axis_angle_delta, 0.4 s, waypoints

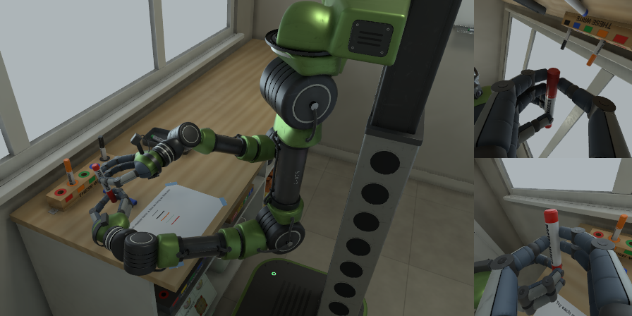R 531 315 958, 78 57 -26, 58 -81 -6, 9, tips 0 -12 143, 12 14 146, -12 14 146. L 519 315 895, 60 -80 2, 77 57 -27, 9, tips 0 13 143, 12 -13 145, -12 -14 146. Base. Camera -69 916 1583, 30 -76 -57, -92 -39 4

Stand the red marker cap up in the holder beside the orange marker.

right position: 0.2 0.1 0.6; rotation: 0.95 -0.30 0.00 0.4; gripper: 1.6; thumb: 0.0 -0.4 0.0; index: 0.0 0.3 0.0; middle: 0.0 0.4 0.0
left position: 0.2 0.1 0.6; rotation: 0.54 0.49 -0.69 0.7; gripper: 0.0; thumb: 0.0 -3.8 -2.8; index: 0.0 3.3 -1.9; middle: 0.0 3.5 -2.0
base: 0.0 0.0 0.0
